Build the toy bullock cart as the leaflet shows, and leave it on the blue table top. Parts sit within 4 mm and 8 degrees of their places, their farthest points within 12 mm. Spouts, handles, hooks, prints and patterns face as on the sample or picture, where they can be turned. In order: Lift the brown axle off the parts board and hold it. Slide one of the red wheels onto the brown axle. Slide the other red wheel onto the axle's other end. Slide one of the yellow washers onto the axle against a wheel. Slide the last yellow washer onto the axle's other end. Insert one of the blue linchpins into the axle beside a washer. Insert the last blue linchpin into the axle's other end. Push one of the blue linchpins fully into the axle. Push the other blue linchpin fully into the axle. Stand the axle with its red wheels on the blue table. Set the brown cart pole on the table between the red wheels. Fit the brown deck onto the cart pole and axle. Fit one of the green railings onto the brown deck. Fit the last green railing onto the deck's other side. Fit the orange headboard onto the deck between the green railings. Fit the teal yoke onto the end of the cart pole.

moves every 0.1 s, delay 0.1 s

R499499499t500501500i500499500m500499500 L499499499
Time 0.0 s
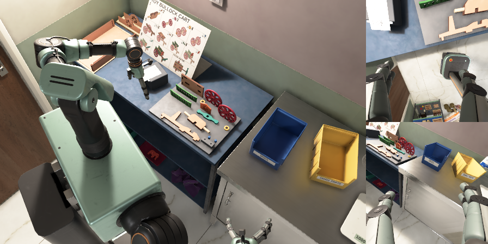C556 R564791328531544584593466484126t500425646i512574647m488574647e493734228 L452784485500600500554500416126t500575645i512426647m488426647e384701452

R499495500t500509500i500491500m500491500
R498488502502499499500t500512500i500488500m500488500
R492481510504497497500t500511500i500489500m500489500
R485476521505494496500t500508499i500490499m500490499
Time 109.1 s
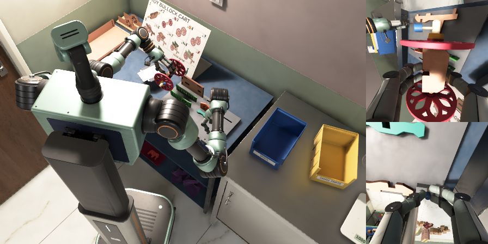C556 R537825447491598481590500455006t500490645i512513645m488512646e532776379 L487797518562570463441572537042t500544646i512485646m488486646e415745469

Ri500504500
hold
hold
R500494501501500502500
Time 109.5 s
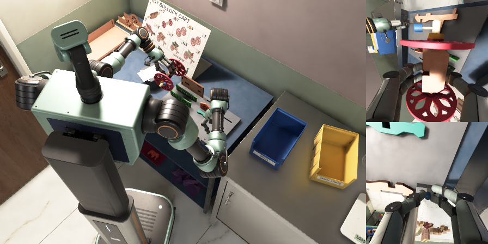C556 R537825447491598481590500455008t500490645i512518646m488512646e532776379 L487797518562570463441572537042t500544646i512485646m488486646e415745469

R501489506502500504500
R504485521504501507500
R506484536505501510500
R505483546506501511500
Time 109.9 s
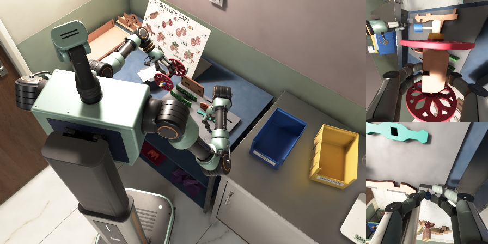C556 R539821453483597486589509455008t500490645i512518646m488512646e537774386 L487797518562570463441572537042t500544646i512485646m488486646e415745469

R502483548505501510500
R499483548505501508500
R496482549505501508500
R493481547504501507500
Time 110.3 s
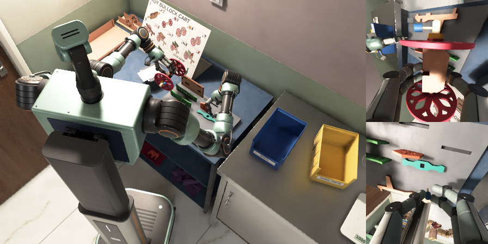C556 R540815472470595492586523455008t500490645i512518646m488512646e536772401 L487797518562570463441572537042t500544646i512485646m488486646e415745469

R490480546504501507500
R487480545505501507500
R484479546505501508500
R481479543504501508500
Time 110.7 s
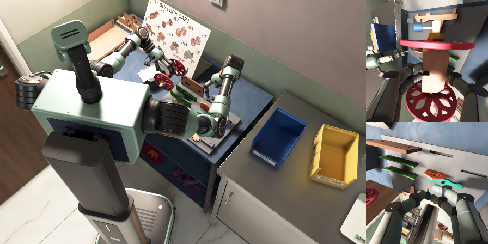C556 R536807493459591498582536456008t500490645i512518646m488512646e532766420 L487797518562570463441572537042t500544646i512485646m488486646e415745469

R479479541504501507500
R475477540505501508500
R472477538505501508500
R468478535505501509500
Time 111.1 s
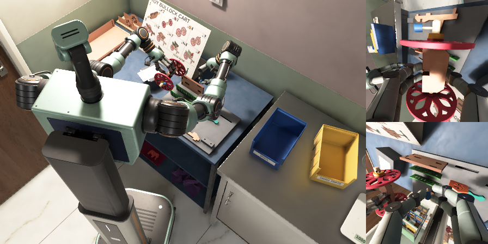C556 R527798512448585504576548457008t500490645i512518646m488512646e528757436 L487797518562570463441572537042t500544646i512485646m488486646e415745469

R466480533506501510500
R466485528507502511500
R466490524507502511500
R475499515504501508500
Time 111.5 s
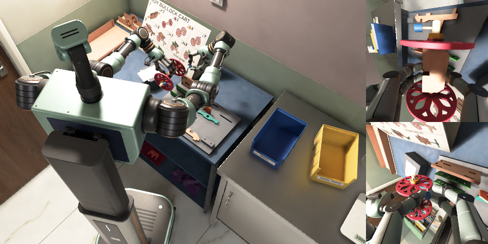C556 R513790527436576511567563461008t500490645i512518646m488512646e523749445 L487797518562570463441572537042t500544646i512485646m488486646e415745469

R485504507502501504500
R493504501
hold
R499499498501500500500
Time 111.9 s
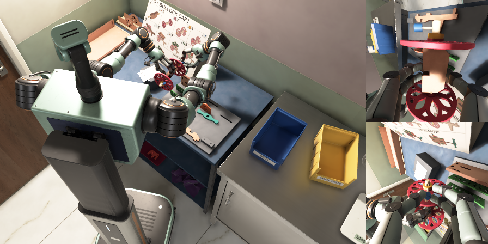C556 R506791532430570515562569462008t500490645i512518646m488512646e520747448 L487797518562570463441572537042t500544646i512485646m488486646e415745469

hold
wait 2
R499498498
hold
R499498497
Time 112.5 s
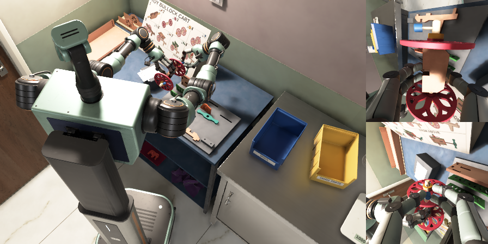C556 R506791532430570515562569463008t500490645i512518646m488512646e520747448 L487797518562570463441572537042t500544646i512485646m488486646e415745469

R499498497
hold
hold
R497501500
R495504502500501500500
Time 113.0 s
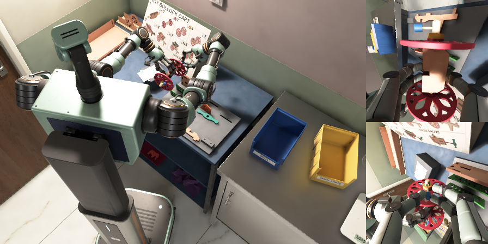C556 R506791532430570515562569463008t500490645i512518646m488512646e520748447 L487797518562570463441572537042t500544646i512485646m488486646e415745469

R494504501
R494502498
R495500495
R496498493
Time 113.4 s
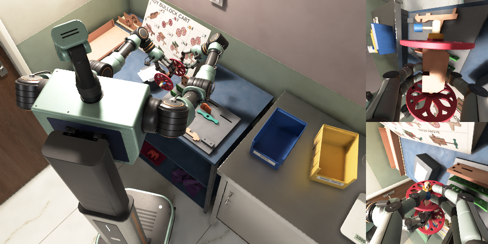C556 R504793533430570516561569462008t500490645i512518646m488512646e519748448 L487797518562570463441572537042t500544646i512485646m488486646e415745469

R500496496
R504495500
R503496501
hold
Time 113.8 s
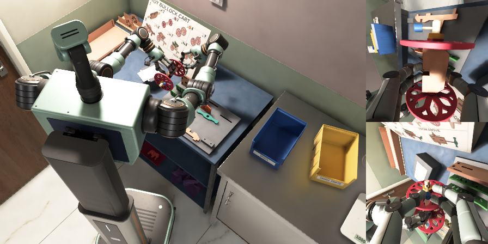C556 R505792532430570516561569462008t500490645i512518646m488512646e519748447 L487797518562570463441572537042t500544646i512485646m488486646e415745469

hold
hold
R497501499
R495504500
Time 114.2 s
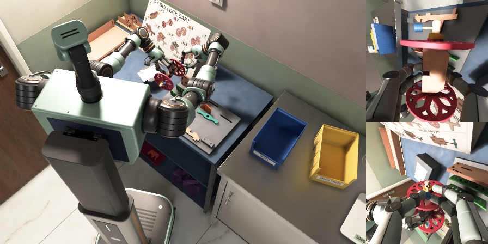C556 R505793533430570516561569462008t500490645i512518646m488512646e519748448 L487797518562570463441572537042t500544646i512485646m488486646e415745469

R494504501
R495503501
hold
R497499498
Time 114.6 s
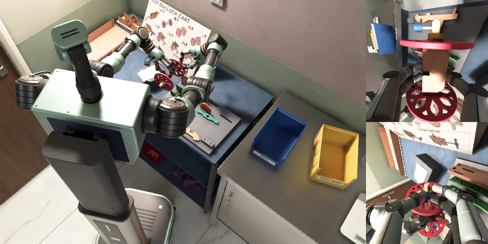C556 R503794534430570516561569462008t500490645i512518646m488512646e518746449 L487797518562570463441572537042t500544646i512485646m488486646e415745469

hold
hold
hold
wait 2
R498500498
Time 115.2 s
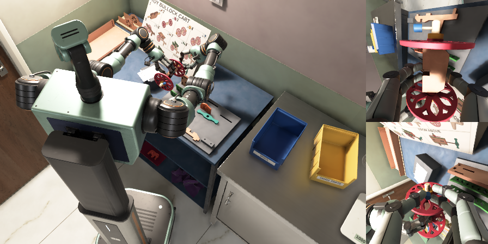C556 R503794534430570516561569462008t500490645i512518646m488512646e518747448 L487797518562570463441572537042t500544646i512485646m488486646e415745469

hold
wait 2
R499498498t500502499i500502501m500496499
R499497498t500501500i500501500m500499500
R500497498t500498500i500501500m500502500
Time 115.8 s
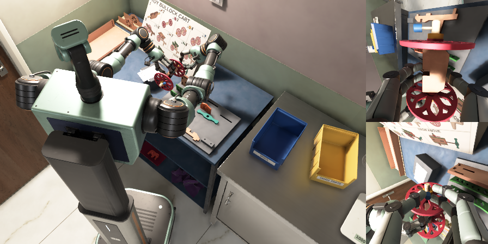C556 R503795534430570516561569462008t500490645i512519646m488512646e518747449 L487797518562570463441572537042t500544646i512485646m488486646e415745469

R500497497t500497500i500502500m500503500
R501496497i500501500
R504493497i500499500
R510485496501500500500t500495500i500497500m500502500
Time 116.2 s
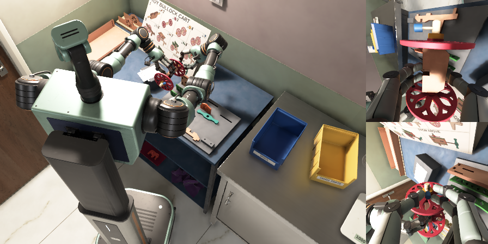C556 R504794533430570516561569462013t500487645i512520646m488515647e519747448 L487797518562570463441572537042t500544646i512485646m488486646e415745469

R515477495503500500500i500497500
R512466498507501501500
R504459502510501502500i500499501m500501500
R498468501509501502500t500499501
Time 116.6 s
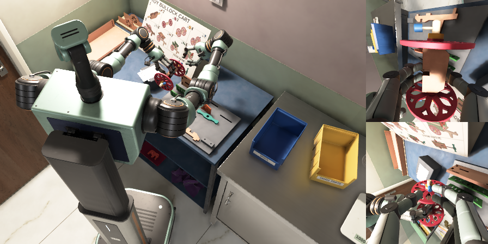C556 R509782533430568522560572467017t500482645i512518646m488517647e523749445 L487797518562570463441572537042t500544646i512485646m488486646e415745469

R495481499507501501500
R495491499t500499500
R497496499502500500500
hold
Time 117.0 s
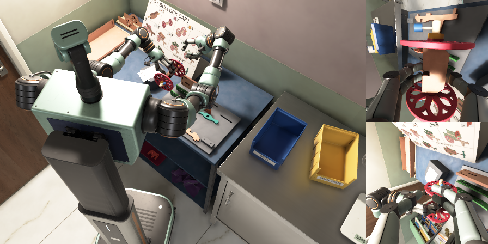C556 R508775534430565528559576472018t500482646i512517647m488517647e523751443 L487797518562570463441572537042t500544646i512485646m488486646e415745469

hold
L498495498
R499499498 L498491498
L497489499
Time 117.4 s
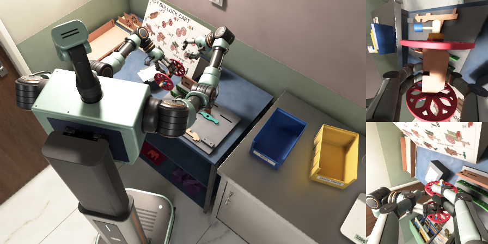C556 R508775534430565528559576473019t500481645i512517647m488517647e523752443 L487797518562570463441572537042t500544646i512485646m488486646e415745469

L496489499
L498490498
L500492497
hold
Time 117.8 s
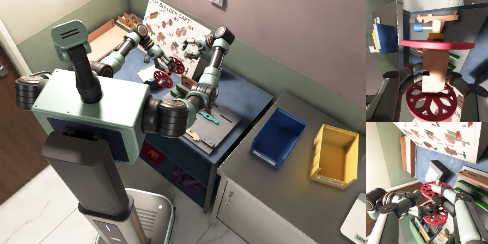C556 R508775534430565528559576473019t500481645i512517647m488517647e523752443 L487793519562570463441572537042t500544646i512485646m488486646e415746468

L499498497
hold
hold
B500499499
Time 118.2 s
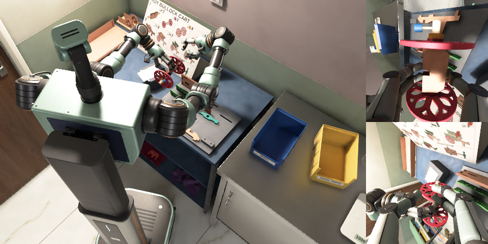C556 R508775534430565528559576473019t500481645i512517647m488517647e523752443 L487792518562570463441572537042t500544646i512485646m488486646e415746468

B501493491
B503483476
B506471459
L506499497 B507460445
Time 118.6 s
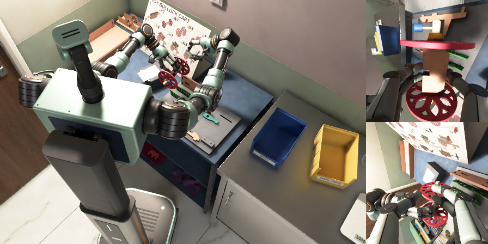C556 R518775530431566531559575470019t500481645i512517647m488517647e528752440 L496792515560569460443572539042t500544646i512485646m488486646e421746468

B508453436
B508450432
B507453435
B506457440
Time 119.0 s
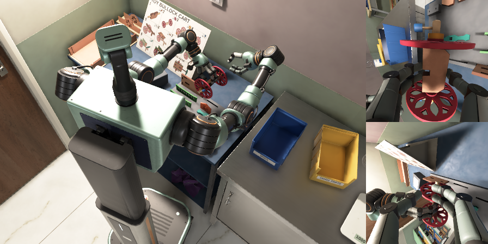C556 R569776509438565544551576460019t500481645i512517647m488517647e557752420 L545792498551570449451572550042t500544646i512485646m488486646e457746467

B505465450
B504477466
B502489483
hold
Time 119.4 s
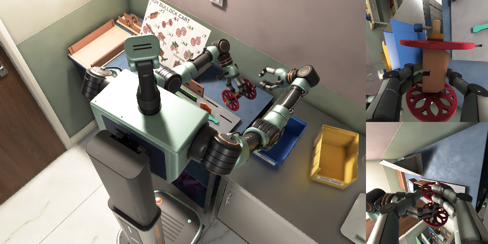C556 R598776488444565552545576454019t500481645i512517647m488517647e577752400 L572792481544570444458571556042t500544646i512485646m488486646e485747461

hold
hold
hold
L503498495500500500500
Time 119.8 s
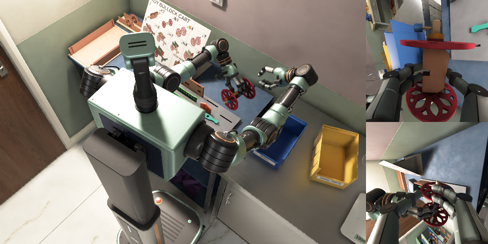C556 R595775490445565552546576453019t500481645i512517647m488517647e577752399 L570792483544569443458572556042t500544646i512485646m488486646e486746461

hold
hold
L496498500
hold
